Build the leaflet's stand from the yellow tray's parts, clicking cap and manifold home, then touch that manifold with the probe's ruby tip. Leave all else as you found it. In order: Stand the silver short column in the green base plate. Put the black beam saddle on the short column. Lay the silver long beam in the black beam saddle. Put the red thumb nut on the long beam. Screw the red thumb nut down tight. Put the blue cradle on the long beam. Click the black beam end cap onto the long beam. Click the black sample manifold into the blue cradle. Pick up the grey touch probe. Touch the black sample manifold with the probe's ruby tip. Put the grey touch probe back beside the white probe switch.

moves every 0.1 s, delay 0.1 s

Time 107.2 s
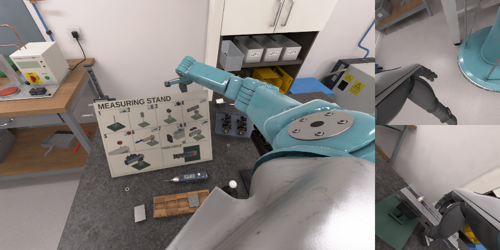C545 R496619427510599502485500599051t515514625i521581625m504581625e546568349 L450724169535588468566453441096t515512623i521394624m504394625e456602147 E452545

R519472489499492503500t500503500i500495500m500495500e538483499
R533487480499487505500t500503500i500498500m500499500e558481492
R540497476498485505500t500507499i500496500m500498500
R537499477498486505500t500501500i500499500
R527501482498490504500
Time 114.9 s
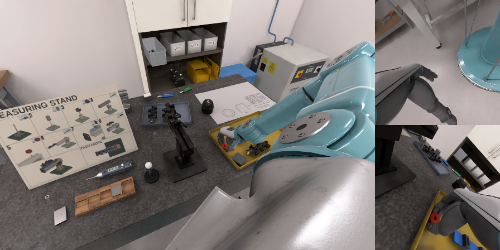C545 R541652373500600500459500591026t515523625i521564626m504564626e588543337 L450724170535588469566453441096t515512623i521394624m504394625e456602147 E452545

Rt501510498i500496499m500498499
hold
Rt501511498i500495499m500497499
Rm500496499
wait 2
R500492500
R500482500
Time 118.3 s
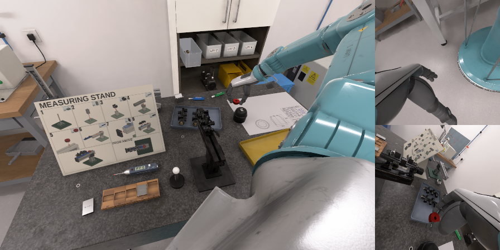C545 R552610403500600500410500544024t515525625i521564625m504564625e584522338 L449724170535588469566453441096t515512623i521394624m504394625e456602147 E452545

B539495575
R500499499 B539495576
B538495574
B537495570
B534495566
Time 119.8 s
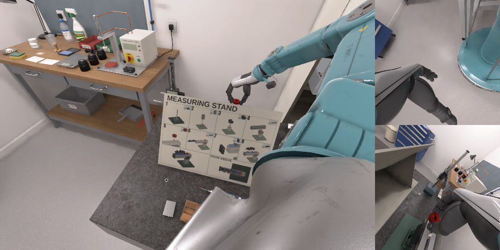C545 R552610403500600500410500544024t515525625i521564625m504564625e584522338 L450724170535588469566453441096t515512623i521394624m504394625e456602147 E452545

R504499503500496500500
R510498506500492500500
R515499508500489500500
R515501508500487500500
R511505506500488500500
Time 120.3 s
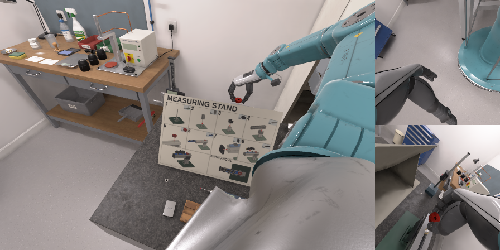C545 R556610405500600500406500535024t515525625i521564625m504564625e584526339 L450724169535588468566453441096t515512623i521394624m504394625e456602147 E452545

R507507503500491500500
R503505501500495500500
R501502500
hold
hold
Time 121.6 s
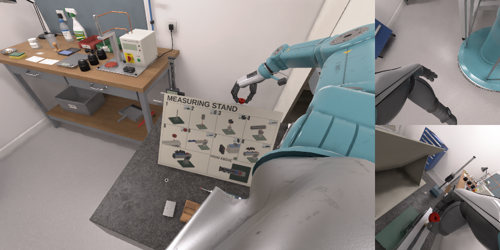C545 R560612406500600500402500522024t515525625i521564625m504564625e584536340 L450724169535588468566453441096t515512623i521394624m504394625e456602147 E452545

R499499500500516501500
R500498500501519501500
R501499500501519502500
R501499500501519503500
R501499500502519503500
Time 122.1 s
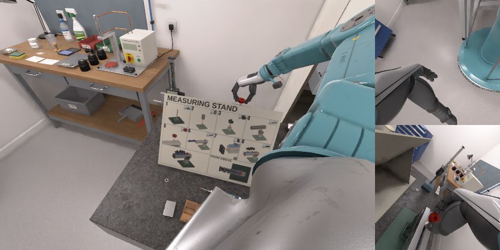C545 R559612406497600501413497549024t515525625i521564625m504564625e585526338 L450724169535588468566453441096t515512623i521394624m504394625e456602147 E452545

R501498499503519503500
R501498499503519504500t500510498i499495499
R501498499503518504500
R501498499504518503500
R500498499504519503500
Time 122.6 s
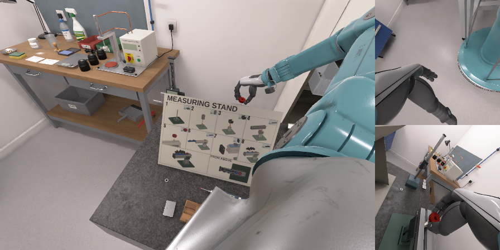C545 R560611406493599507432490573024t515525625i521564625m504564625e588520333 L450724169535588468566453441096t515512623i521394624m504394625e456602147 E452545

R501498499504519503500
R500498498504518502500
R499498499503518501500
R499499499502519501500
R500499500502519501500
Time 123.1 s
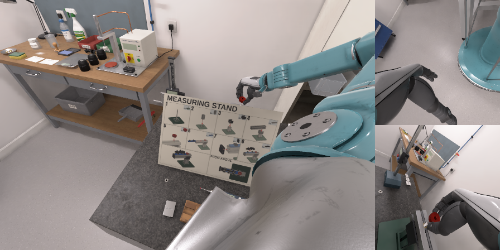C545 R560610406493598517465481592024t515525625i521564625m504564625e596522325 L450724169535588469566453441096t515512623i521394624m504394625e456602147 E452545

R499499501501519500500
R499500501499519499500
R499501501497518499500
R500501501496518500500
R499501502495519500500
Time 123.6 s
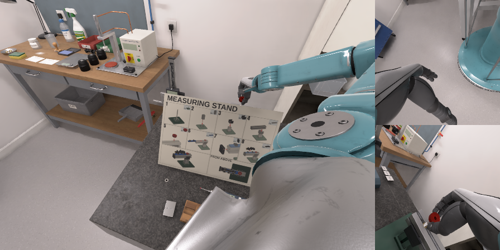C545 R560610406499599517498483598024t515525625i521564625m504564625e598527325 L450724169535588468566453441096t515512623i521394624m504394625e456602147 E452545

R499501502494519500500
R500502503493519501500
R501503503492519502500
R501502502493518502500
R501502502494517502500
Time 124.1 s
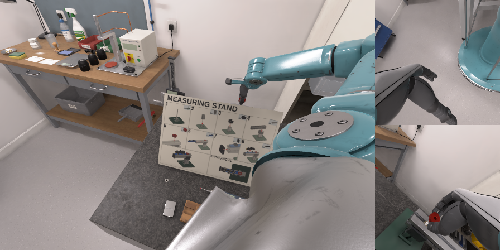C545 R560611407501600504533495594024t515525625i521564625m504564625e594531330 L450724169535588468566453441096t515512623i521394624m504394625e456602147 E452545

R500501501497511501500
R500500500499504500500
hold
hold
R500505500
R500509500
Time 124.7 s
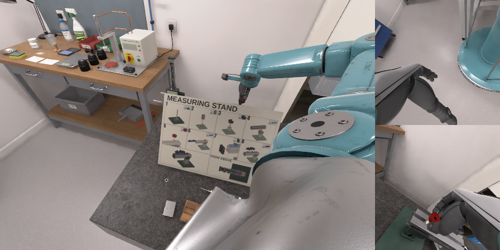C545 R560611407500600500545500589024t515525625i521564625m504564625e592534333 L450724169535588468566453441096t515512623i521394624m504394625e456602147 E452545

R500510500500501500500
R500508500
R500505500
hold
hold
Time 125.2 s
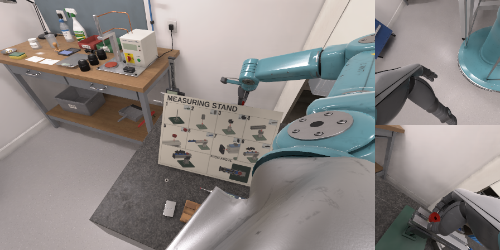C545 R560615407500600500546500589024t515525625i521564625m504564625e591535334 L450724169535588468566453441096t515512623i521394624m504394625e456602147 E452545

R500500500
hold
R500503500
R500506500
R500505500
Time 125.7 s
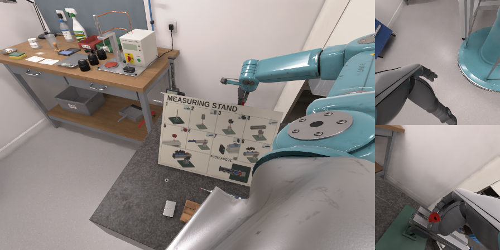C545 R560616407500600500546500589024t515525625i521564625m504564625e591535334 L450724169535588468566453441096t515512623i521394624m504394625e456602147 E452545

hold
hold
R500501501500509500500t500505499i500497500m500498500
R500501501500520500500t499500500i500499500m500499500
R500501501500532500500t500499500i500501500m500501500
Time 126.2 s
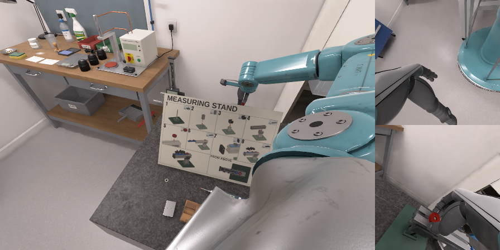C545 R560617407500600500547500588024t515525625i521564625m504564625e590536335 L450724169535588468566453441096t515512623i521394624m504394625e456602147 E452545

R500501500500541500500t501500500
R500501500500545500500
R499500500500544500500
R499500499500537499500t501495500i500507500m500507500
R499500499499527499500t501496500m500507500
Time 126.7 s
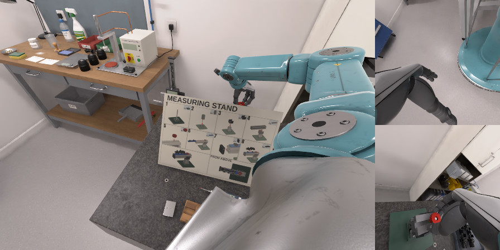C545 R560617407499600501594500533027t514523625i521565625m504566626e579546343 L450724169535588468566453441096t515512623i521394624m504394625e456602147 E452545

R499500499500515500500t501498500i500506500m501507500
R500500500500505500500t500501500m501502500
hold
hold
Rm500499500
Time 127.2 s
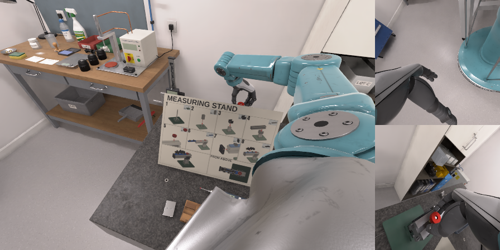C545 R560617407500600500600500508037t515521625i521572626m504573626e573550346 L450724169535588468566453441096t515512623i521394624m504394625e456602147 E452545

hold
Re501507498
hold
Re501509498
Re501512497
Re501514496
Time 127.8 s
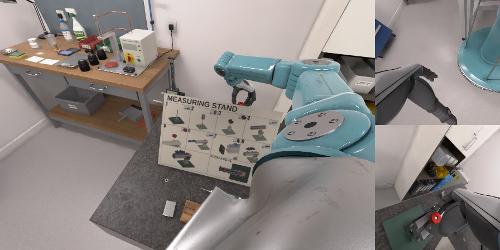C545 R560617407500600500600500509036t515521625i521572626m504572626e574553345 L450724169535588468566453441096t515512623i521394624m504394625e456602147 E452545

Re500512497
Re499514497
Re498517496
Re497518495
Re496519495
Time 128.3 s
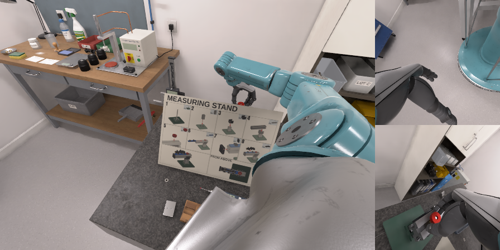C545 R560617407500600500600500509036t515521625i521572626m504572626e574560344 L450724169535588468566453441096t515512623i521394624m504394625e456602147 E452545

Re494521495
Re492522495
Re491521495
hold
hold
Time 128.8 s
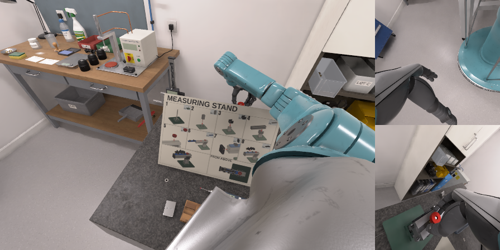C545 R560617407500600500600500508036t515521625i521572626m504572626e570571341 L450724169535588468566453441096t515512623i521394624m504394625e456602147 E452545

hold
R501500500501488500500
R501500500501476500500e525495488
R500501499500464500500e532495482
R499501500500456500500e532502475
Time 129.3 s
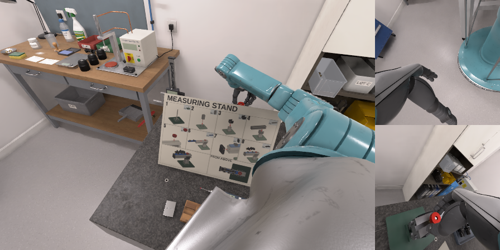C545 R560618407500600501595500531036t515521625i521572626m504572626e575571338 L450724169535588468566453441096t515512623i521394624m504394625e456602147 E452545

R499501500500450500500e533507468
R501500499500446500500
R501500499500444500500
R501500499500444500500
R501501499500446500500
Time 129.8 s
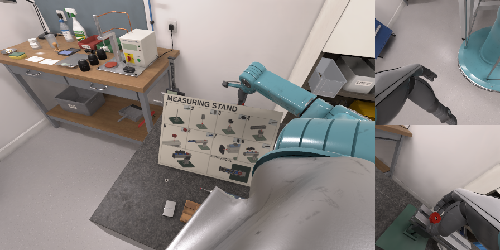C545 R560618407500600500529500596036t515521625i521572626m504572626e592572323 L450724169535588469566453441096t515512623i521394624m504394625e456602147 E452545

R501501500500450501500
R501501500500453501500
R501501500500454501500
R501501500500454500500
R500501501500453500500
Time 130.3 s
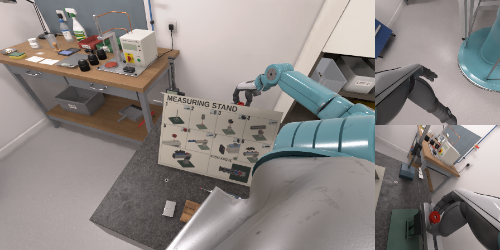C545 R560618407500600500443500582036t515521625i521572626m504572626e597568319 L450724169535588469566453441096t515512623i521394624m504394625e456602147 E452545

R499502500500451500500t500503500i500498500m500498500
R499501500500456501500t500507500i500495500m500494500
R500501500500466500500i500495500
R501501499500489500500t500503499i501498500m499500500
R501501498500513499500t500507498i501496499m500501499
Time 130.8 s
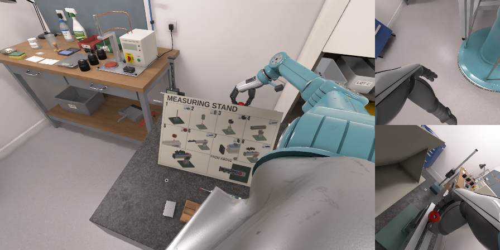C545 R560618407499600500403499524029t515524625i520569626m504567625e586562334 L450724169535588468566453441096t515512623i521394624m504394625e456602146 E452545

R500501497499532499500t500504499m500499500
R500501499499544499500i501496500
R500500500500548500500t502503500i500498500m500501501
R501500501501547500500t503510498i499496499m500501500e516507474
R501501501501545500500t502515496i498493498m500498499
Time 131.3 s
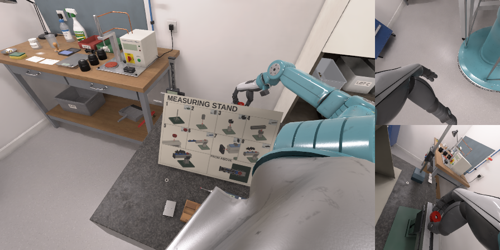C545 R560619406500600498438501578026t514526625i522566625m504567625e596565323 L450724170535588469566453441096t515512623i521394624m504394625e457602147 E452545

R501501502501545500500
R501501502501546500500t501514496i499492498m500496499
R501501502501550500500
R501501502500554499500
R501501502500555499500
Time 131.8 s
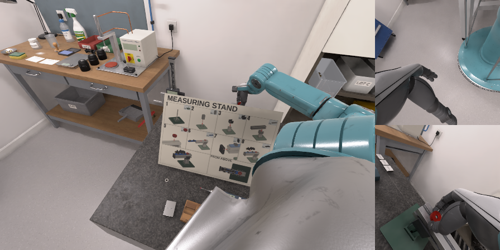C545 R560619406499600499518501598023t515528624i522566625m504566625e596569319 L450724170535588469566453441096t515512623i521394624m504394625e457602147 E452545

R501501501500554499500e476491533
R502501501500551499500
R502501500500547499500t501512497i499493498m500497499e472489531
R503500500500543499500t503511498i499495499m500498500
R503500500500537499500t504505500i500498500m500499500
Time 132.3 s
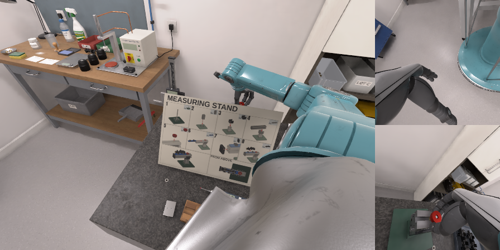C545 R560618406500600500589500545024t509527624i522566625m504566625e584565335 L450723169535588468566453441096t515512623i521394624m504394625e457602147 E452545

R501500501501531500500t505501500i500501500m500501500
R499500502501511500500t507500500m500503500
R499500503501488500500t508499500i500502500m500504500e512490497
R501500503501473500500t508499500i500502500m500504500e528474493
R500500502500467500500t507499500i500503500m500504500e531472489
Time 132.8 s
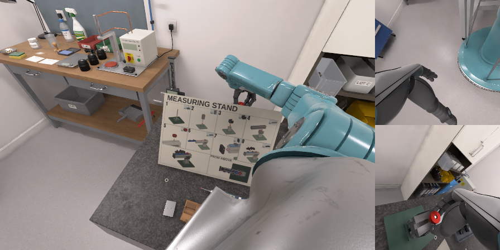C545 R561618406500600500598500522029t507524624i522567625m504567625e576568339 L450723169535588468566453441096t515512623i521394624m504394625e457602147 E452545

R497500501500465501500t506500500i500503500m500502500e527488484
R496500501500460501500t504501500e525511474
R498500500500454501500t501500500e525520467
R501500499500450500500
R502500500501446500500t499500500m500501501
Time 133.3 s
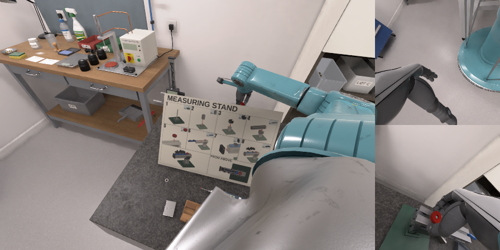C545 R560619406499600499554501584033t515522624i522570625m504570625e590565329 L450724169535588469566453441096t515512623i521394624m504394625e456602147 E452545

R501500500501446500500
R501499500501450501500e514492485
R500500500500453501500
R500500500500455500500
R499500500501457500500
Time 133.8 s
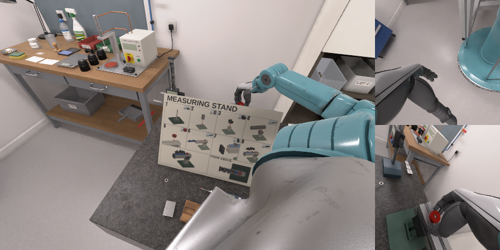C545 R561619406500600499466501594036t514522624i521574626m504571625e598565318 L450724169535588468566453441096t515512623i521394624m504394625e456602147 E452545

R498500499500457501500i501494499
R497501497499454500500i501492499
R496501496499452500500t501502500i502497499m500497500
R498500495499459500500t501504500i502498499m500495500
R500500495499469500500i502499500m500495500
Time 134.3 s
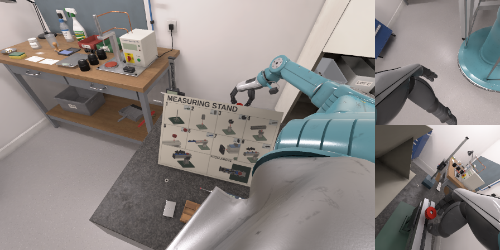C546 R560619407499600501412499548037t514522624i519578626m504571625e592562328 L450724169535588468566453441096t515512623i521394624m504394625e456602146 E452545

R501499495499480500500i502500500
Rt499503500i502500500
Rt500502499i502496499m500499499
Rt501508498i502491499m500497499
Rt501513497i503487499m500495498
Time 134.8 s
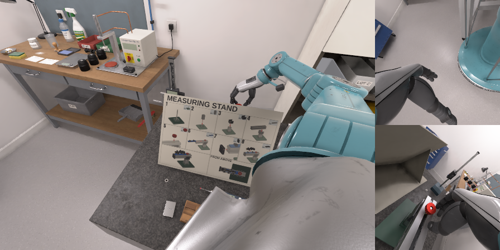C546 R560619407499600501402499521033t515527624i518584625m504566625e585559336 L450724169535588468566453441096t515512623i521394624m504394625e456602146 E452545

Rt501511497
Rt500509498i501492499m500497499
R500501499499505499500t500505499i500493499m500496500
R500501498499516499500t500504500i500493499m500496500
R501501498499527500500i500494499m500496500e521512475
